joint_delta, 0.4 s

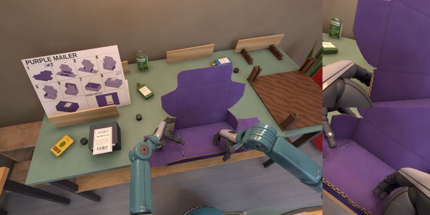R joints 17 13 -42 113 9 -89 51, 373 -42 830, -24 20 -95, 97 1 -25, 67, tips 15 6 124, 21 88 125, 4 88 125. L joints 10 12 -6 86 70 -48 3, 489 109 841, 1 -86 -51, -100 0 0, 96, tips 16 11 123, 21 -106 124, 4 -105 125. Torso joints 348. Base. Camera 143 228 1517, 59 -8 -81, -18 -98 -4

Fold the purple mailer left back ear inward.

R499499504483514505495507t500500500i500500500m500515501 L443500442554403670468500t500501500i500501501m501500501 B500500500
